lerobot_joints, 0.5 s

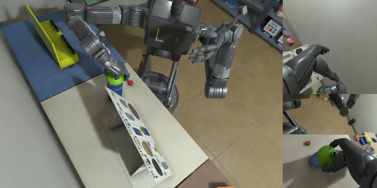R joints 117 56 -89 97 129 -83 -53, 456 -208 970, 0 -6 -100, -13 99 -6, 80, tips 15 0 124, 23 95 125, 6 95 125, -10 43 56, -22 42 51. L joints 85 12 -8 124 44 -90 113, 467 64 1296, 28 -96 9, -96 -28 -2, 96, tips 15 12 123, 21 -106 124, 4 -106 125, -13 -107 122, -28 -104 102. Torso joints 172. Base. Camera 1007 -27 1723, -54 -4 -84, -24 96 11
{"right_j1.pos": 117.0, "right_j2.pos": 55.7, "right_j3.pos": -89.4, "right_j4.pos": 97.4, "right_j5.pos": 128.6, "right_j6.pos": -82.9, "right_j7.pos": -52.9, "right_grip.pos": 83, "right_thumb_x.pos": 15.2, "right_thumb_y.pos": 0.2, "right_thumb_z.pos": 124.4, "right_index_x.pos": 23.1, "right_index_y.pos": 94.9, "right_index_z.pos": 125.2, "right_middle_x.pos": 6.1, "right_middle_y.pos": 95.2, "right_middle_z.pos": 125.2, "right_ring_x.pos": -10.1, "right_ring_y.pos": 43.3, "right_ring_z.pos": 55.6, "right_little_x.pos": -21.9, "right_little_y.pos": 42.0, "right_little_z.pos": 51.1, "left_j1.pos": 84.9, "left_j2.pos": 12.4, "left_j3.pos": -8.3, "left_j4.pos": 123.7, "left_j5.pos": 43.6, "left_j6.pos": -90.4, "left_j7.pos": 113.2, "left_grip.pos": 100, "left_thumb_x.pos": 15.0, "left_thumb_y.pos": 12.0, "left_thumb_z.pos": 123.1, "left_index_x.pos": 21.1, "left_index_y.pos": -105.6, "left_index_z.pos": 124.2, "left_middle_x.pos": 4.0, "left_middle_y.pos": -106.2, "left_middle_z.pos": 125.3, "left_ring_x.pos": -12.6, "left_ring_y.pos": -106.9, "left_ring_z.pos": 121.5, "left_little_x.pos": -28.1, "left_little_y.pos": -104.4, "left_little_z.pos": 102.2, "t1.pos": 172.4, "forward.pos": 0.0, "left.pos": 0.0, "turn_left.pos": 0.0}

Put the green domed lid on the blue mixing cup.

{"right_j1.pos": 116.9, "right_j2.pos": 54.8, "right_j3.pos": -90.6, "right_j4.pos": 99.5, "right_j5.pos": 124.5, "right_j6.pos": -82.4, "right_j7.pos": -50.9, "right_grip.pos": 68, "right_thumb_x.pos": 16.8, "right_thumb_y.pos": 37.8, "right_thumb_z.pos": 121.2, "right_index_x.pos": 21.3, "right_index_y.pos": 74.2, "right_index_z.pos": 125.3, "right_middle_x.pos": 6.2, "right_middle_y.pos": 75.6, "right_middle_z.pos": 123.9, "right_ring_x.pos": -10.2, "right_ring_y.pos": 43.6, "right_ring_z.pos": 55.4, "right_little_x.pos": -21.5, "right_little_y.pos": 41.8, "right_little_z.pos": 51.4, "left_j1.pos": 84.9, "left_j2.pos": 12.4, "left_j3.pos": -8.3, "left_j4.pos": 123.8, "left_j5.pos": 43.6, "left_j6.pos": -90.4, "left_j7.pos": 113.3, "left_grip.pos": 100, "left_thumb_x.pos": 15.0, "left_thumb_y.pos": 11.9, "left_thumb_z.pos": 123.1, "left_index_x.pos": 21.1, "left_index_y.pos": -105.6, "left_index_z.pos": 124.2, "left_middle_x.pos": 4.0, "left_middle_y.pos": -106.2, "left_middle_z.pos": 125.3, "left_ring_x.pos": -12.6, "left_ring_y.pos": -106.9, "left_ring_z.pos": 121.5, "left_little_x.pos": -28.1, "left_little_y.pos": -104.4, "left_little_z.pos": 102.2, "t1.pos": 172.4, "forward.pos": 0.1, "left.pos": 0.0, "turn_left.pos": 0.0}
